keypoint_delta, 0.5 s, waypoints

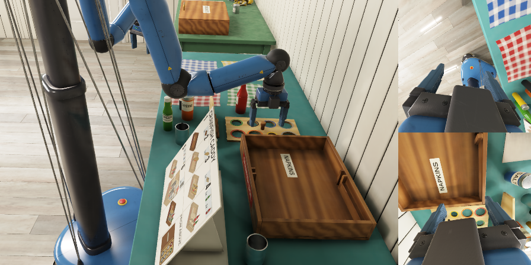R 258 633 1000, 0 100 -1, -100 0 -8, 94. L -261 632 1642, 0 100 0, 79 0 -61, 94. Base. Camera 799, 2 57 82, 100 -4 0

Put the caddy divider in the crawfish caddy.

R366513645500500496499501510 L500500500 B500500500
